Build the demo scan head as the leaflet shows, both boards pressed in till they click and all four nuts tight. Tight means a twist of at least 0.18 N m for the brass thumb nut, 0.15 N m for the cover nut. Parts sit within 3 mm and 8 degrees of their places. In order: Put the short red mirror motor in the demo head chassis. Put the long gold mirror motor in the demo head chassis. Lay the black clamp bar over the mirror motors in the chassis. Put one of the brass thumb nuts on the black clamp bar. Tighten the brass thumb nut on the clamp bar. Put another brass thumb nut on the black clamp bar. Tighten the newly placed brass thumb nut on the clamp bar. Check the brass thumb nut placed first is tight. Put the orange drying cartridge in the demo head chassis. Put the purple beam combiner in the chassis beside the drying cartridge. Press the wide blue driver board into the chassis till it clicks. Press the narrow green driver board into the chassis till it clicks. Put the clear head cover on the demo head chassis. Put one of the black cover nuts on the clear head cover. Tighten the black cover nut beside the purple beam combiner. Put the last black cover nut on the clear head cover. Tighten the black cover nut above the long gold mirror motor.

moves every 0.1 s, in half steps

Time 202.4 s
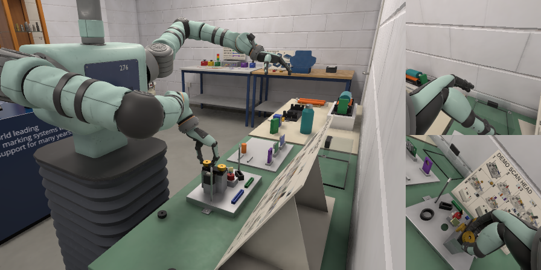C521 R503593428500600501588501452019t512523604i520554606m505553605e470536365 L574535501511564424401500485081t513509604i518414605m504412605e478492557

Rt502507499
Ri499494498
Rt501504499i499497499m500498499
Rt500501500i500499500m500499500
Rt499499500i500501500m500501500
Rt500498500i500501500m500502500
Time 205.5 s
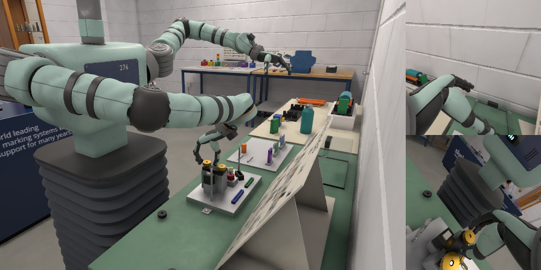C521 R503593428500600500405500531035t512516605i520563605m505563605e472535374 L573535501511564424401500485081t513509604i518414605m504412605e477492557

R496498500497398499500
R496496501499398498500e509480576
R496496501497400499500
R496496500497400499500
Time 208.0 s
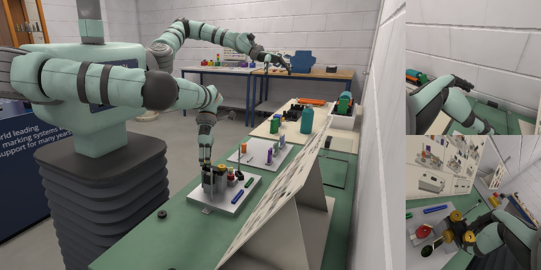C521 R503593428501600500476500403020t513523604i520555605m506555605e475529389 L573535501511564424401500485081t513509604i518414605m504412605e478492557

Rt500509498e497514499
R497498497500506500500
R497498499500542500500e499502515
R498496501500580500500e500504523
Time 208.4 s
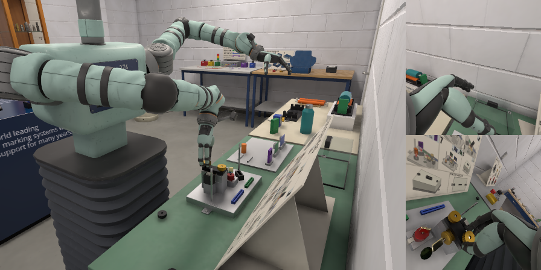C521 R503593428501600500462500407019t512523604i521554605m506554605e474530390 L573535501511564424401500485081t513509604i518414605m504412605e478492557

R500496500500596500500e497518516
R500498500500598500500t502511497e496520506
R500498500500598500500m499493498
R499496498500600500500i498495499
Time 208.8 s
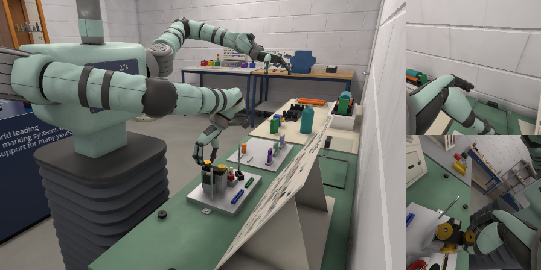C521 R503593428500600499409500458019t512524604i521555605m506555606e474533391 L573534501511564424401500485081t513509604i518414605m504412605e478492557

R499496496502600499500t503509498i498494498
R499498496502600499500
R499498496500600500500
R498496494500600500500
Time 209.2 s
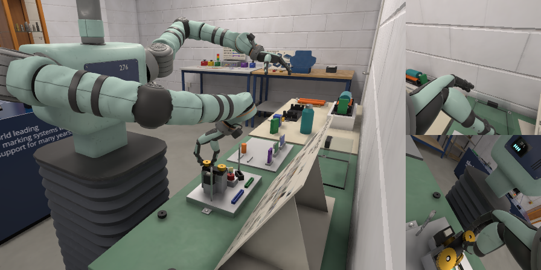C521 R503593428500600499405500533019t513524604i520555605m505555606e473535377 L573535501511564424401500485081t513509604i518414605m504412605e478492557

R498496494502600499500
R496498495501600497500
R496498495501600497500
R496498495502600499500
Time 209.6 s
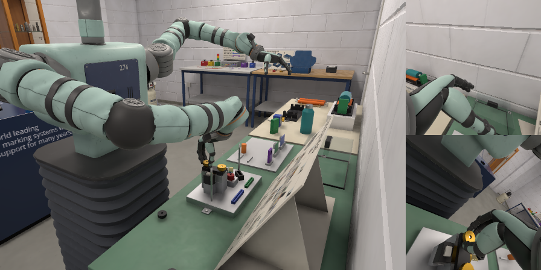C521 R503593428500600499455501589019t513524604i520555605m505555606e466539357 L573535501511564424401500485081t513509604i518414605m504412605e478492557

R496498495502598499500
R494498496501598497500
R494498496501598497500
R492498496502596499500
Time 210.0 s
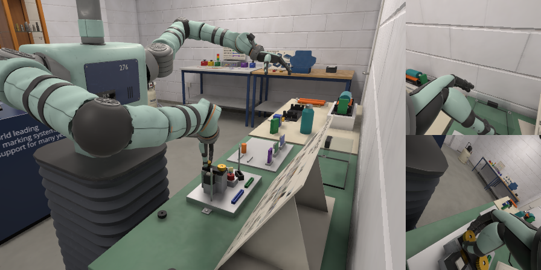C521 R503593427499600499529501596019t513524604i520556605m505555606e460534345 L573535501511564424401500485081t513509604i518414605m504412605e478492557

R490498497500594500500e494496489
R491498499499596498500
R493498498500600496500
R494498500500600496500
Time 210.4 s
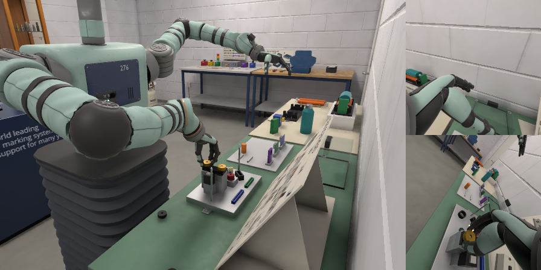C521 R502593427498600500586501551019t513525604i520556605m505555606e460537345 L574535501511564424401500485081t513509604i518414605m504412605e478492557

R494498500499600498500
R496498501497600499500t500508498i499492498m500493497
R498498501497600499500e539502582
R498496501497594499500
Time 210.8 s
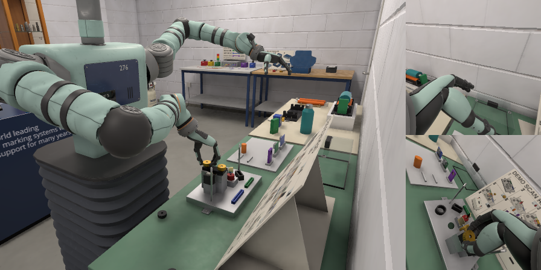C521 R503593428499600501597502476018t513524604i520555605m505554605e466541359 L573535501511564424401500485081t513509604i518414605m504412605e478492557

R498496501497560497500
R497496499497522497500
Rt501510497i499495499m500495498
hold
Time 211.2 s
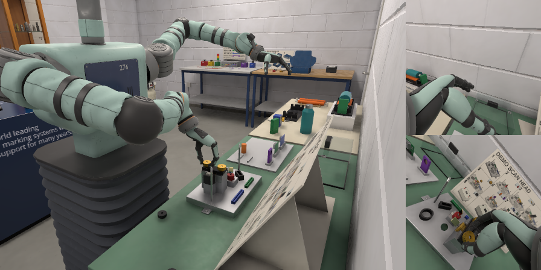C521 R503593428500600500587500451019t512523604i520554605m505554605e469539366 L573535501511564424401500485081t513509604i518414605m504412605e478492557

Rt501509498i499496499m500496499
Rt500503499i500498499m500498499
Rt500499500i500500499m500501500
Rt500499500i500501500m500501500
Rt500498500i500502500m500502500
Rt500498500i500503500m500502500
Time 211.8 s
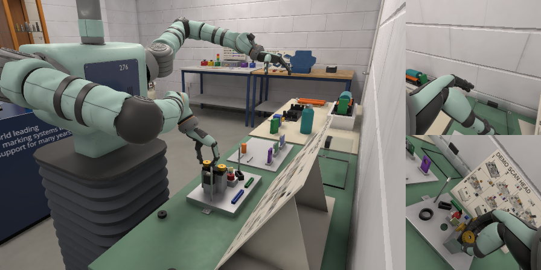C521 R503593428500600500587500451023t512521604i521556605m505556605e469538366 L573535501511564424401500485081t513509604i518414605m504412605e478492557

Rt500495500i500505500m500506500
Rt500495500i500506500m500507500
hold
hold
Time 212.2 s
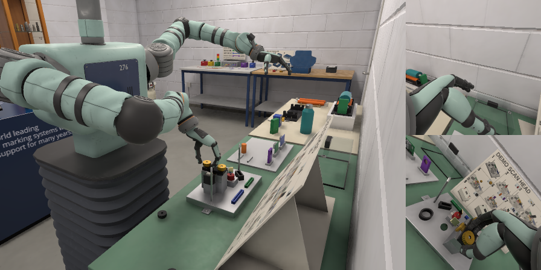C521 R503593428500600500587500451034t512516604i521562605m505563605e469538366 L573535501511564424401500485081t513509604i518414605m504412605e478492557

R496498501500496500500i499501500
R496498500501462502500
R496498500501422502500
R494498496502404499500e463510424
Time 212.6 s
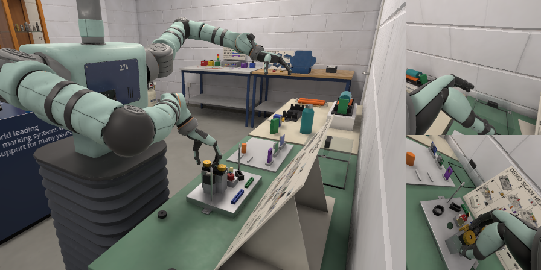C521 R502593428499600500599501488035t512516604i520563605m505563605e466542359 L573535501511564424401500485081t513509604i518414605m504412605e478492557

R494496496502400499500
R497496497502398499500
R497496499502398499500
R497498499502400499500
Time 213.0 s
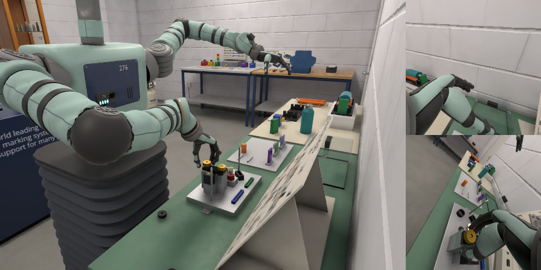C521 R502593427499600498580502560035t512516604i520563605m505563605e459538345 L573534501511564424401500485081t513509604i518414605m504412605e478492557

R499498496503400501500
R500496496503400501500
R505494496503400501500
R504494499503400501500
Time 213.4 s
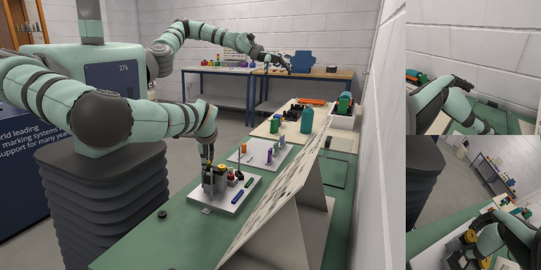C521 R503593427500600498516502599035t512516604i520563605m505563605e461531345 L573535501511564424401500485081t513509604i518414605m504412605e478492557

R501494502504400500500
R499496503503400501500
R497496503501400502500
R499496503500398500500
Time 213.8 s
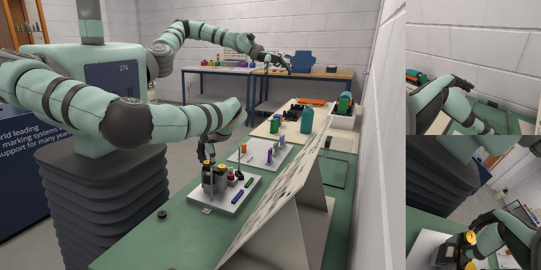C521 R503593427500600500443500582035t512516604i520563605m505563605e467537357 L573535501511564424401500485081t513509604i518414605m504412605e477492557

R499498503500398500500
R497496503500400500500
R496496501500400500500
R498496501497400499500
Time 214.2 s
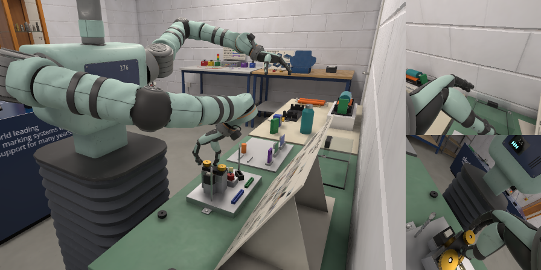C521 R503593428500600501404499529035t512516604i520563605m505563605e473536377 L574535501511564424401500485081t513509604i518414605m504412605e477492557

R496498501497400497500e512478583
R496498501497398499500e507472570
R496496501497398499500
R494496500499400498500
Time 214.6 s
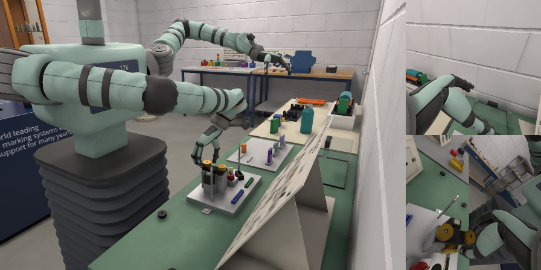C521 R503593428500600500416500446035t512516604i520563605m505563605e474532391 L573535501511564424401500485081t513509604i518414605m504412605e477492557

R493496498499400498500
R495496498499402498500e503484501
R495498498498406501500e503470497
R497498497498438501500
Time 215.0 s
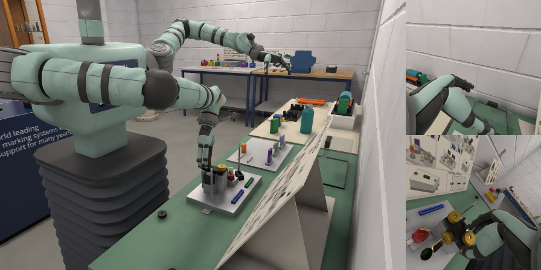C521 R503593428500600500472500404035t512516604i520563605m505563605e475529390 L573534501511564424401500485081t513509604i518414605m504412605e478492557

R497496499
hold
hold
hold
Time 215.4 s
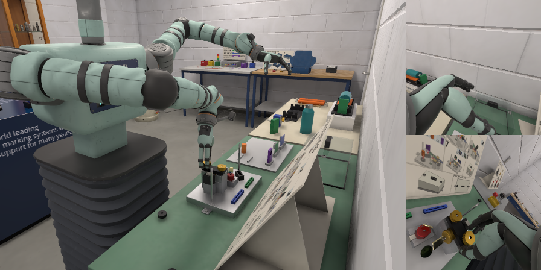C521 R503593428500600500475500403035t512516604i520563605m505563605e475528389 L574535501511564424401500485081t513509604i518414605m504412605e478492557

hold
Rt501502500i500499500m500498500
Rt501505500i500496500m500495500
hold
Rt500505500i500496500m500495500
Rt500504500i500496500m500495500
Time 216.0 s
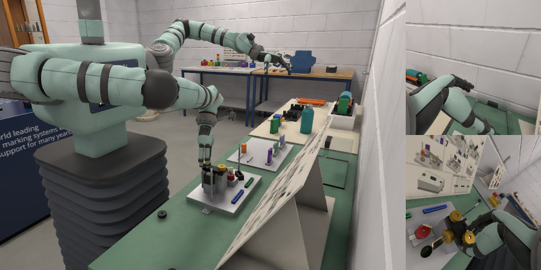C521 R503593428500600500475500403026t513520604i520559605m505558605e475528389 L573535501511564424401500485081t513509604i518414605m504412605e478492557

Rt500504500i500496500m500495500
Rt500499500i500496500m500495500
Ri500496500m501500500
Rt500506499i500499500m500497499
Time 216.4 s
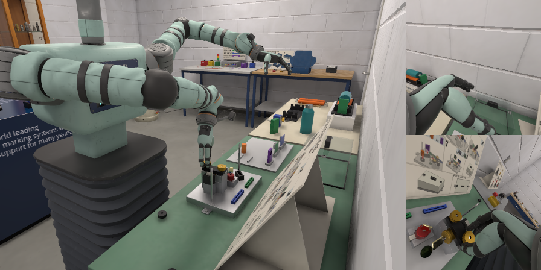C521 R503593428500600500475500403022t513520605i520555605m505555606e475528389 L573535501511564424401500485081t513509604i518414605m504412605e478492557

Rt501518495i499494498m500492496
Rt503527490i499489496m499487494
Rt503529488i498487495m499486493
Ri498486496m499486494
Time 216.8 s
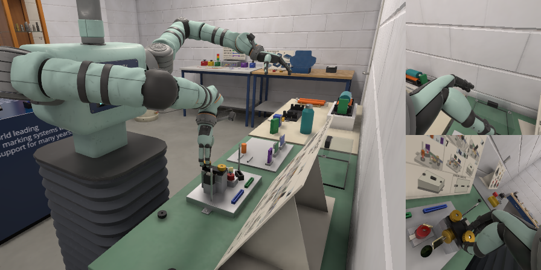C521 R503593428500600500475500403018t512524604i520555605m505553605e475528389 L573535501511564424401500485081t513509604i518414605m504412605e478492557

Ri498486495e498510501
Rt504527489e497524497
Re494532496
R499498498500518500500
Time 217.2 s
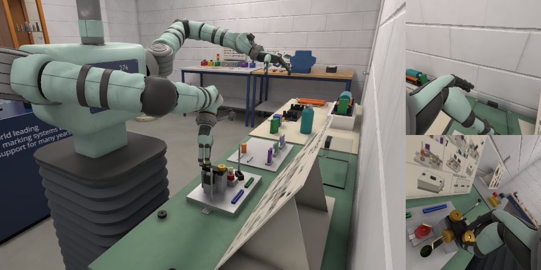C521 R502593428500600500475500403017t512524604i520554605m504552605e474533388 L573535501511564424401500485081t513509604i518414605m504412605e478492557

R500496500500558500500
R500496500499588498500e500496523
R500496500499600498500
R502496499500602500500e498508501
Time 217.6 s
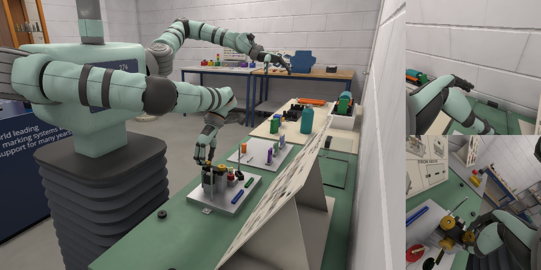C521 R503593428500600500426500433016t511524604i521554605m504552605e474532392 L573535501511564424401500485081t513509604i518414605m504412605e478492557

R501496497500600500500
R500496496500600500500
R499496496500602500500
R499496496502602499500
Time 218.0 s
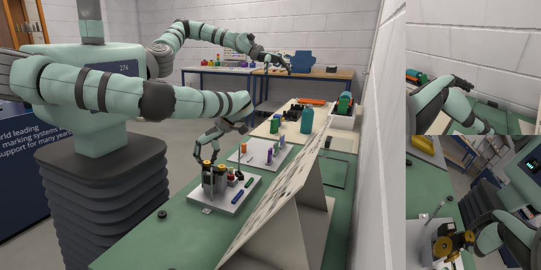C521 R503593428500600499400500502016t511525604i521555605m504553605e474534384 L573535501511564424401500485081t513509604i518414605m504412605e478492557

R498496494502600499500
R498496494500600500500
R496496495500602500500
R496496495502602499500t507526489i497485494
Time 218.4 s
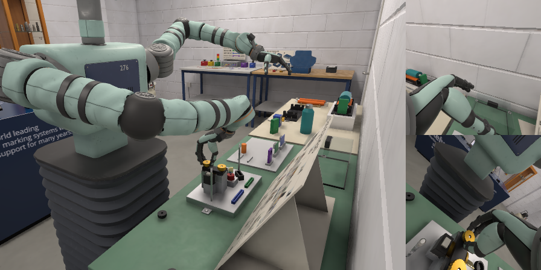C521 R503593428500600499423501563016t511525604i521555605m504553605e469538365 L574535501511564424401500485081t513509604i518414605m504412605e477492557

R495496493502602499500
R493496494502600499500e463490422
R494496496502600499500e469474435
R494496496500600500500
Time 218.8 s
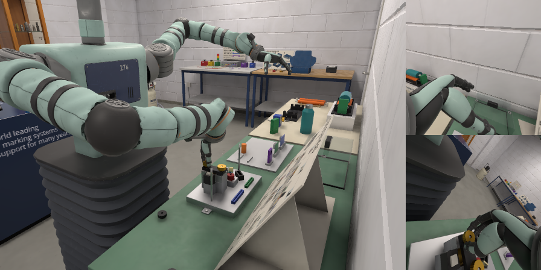C521 R503593427499600499498501600016t509525604i520555605m504553605e462536348 L574535501511564424401500485081t513509604i518414605m504412605e477492557

R492496496502598499500e488454468
R490496497502596499500t510526489i497484494e491476482
R491496499502594499500e493510494
R493496498501596497500m500484493
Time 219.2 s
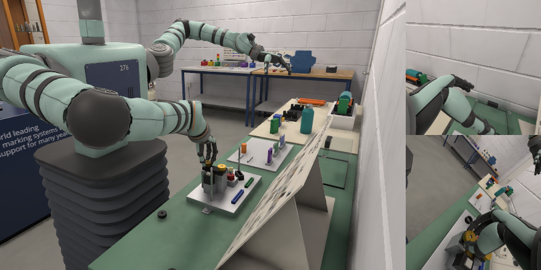C521 R502593427498600499565502576017t511526604i521555605m504555606e460531343 L574535501511564424401500485081t513509604i518414605m504412605e477492557

R494496500501600497500
R496496500501602497500t508524490m500482492
R497496499500602500500
R498496501500602500500
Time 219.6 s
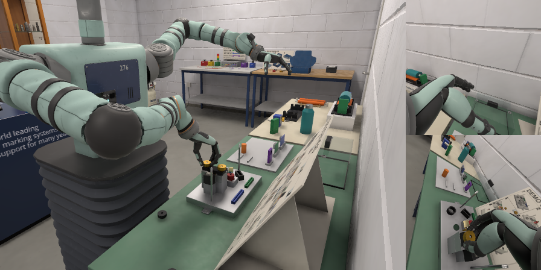C521 R502593428499600501599501510017t511526604i521555605m504555606e463539352 L574535501511564424401500485081t513509604i518414605m504412605e478492557

R497496499497602499500e542494585
R498496501497588499500t510526489m500485493
R500496504499550498500
R498496507499516498500t512526489i497483494m501492497
